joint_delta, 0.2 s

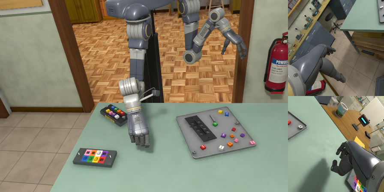R joints 72 25 -22 98 18 -85 -11, 383 -546 64, 0 0 -100, 83 -56 0, 10, tips 17 29 107, 18 65 108, 6 44 74, -10 41 66, -22 40 59. L joints -23 11 26 138 -3 -111 -6, 371 200 138, 0 0 -100, -100 0 0, 96, tips 15 12 123, 21 -106 124, 4 -106 125, -13 -107 122, -28 -104 102. Torso joints 559. Base. Camera 940 -1014 775, -62 56 -55, 72 68 -12

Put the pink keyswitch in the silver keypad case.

R438505472500501503520501t500500500i500499501m500500500r500500500l500500500 B500500500
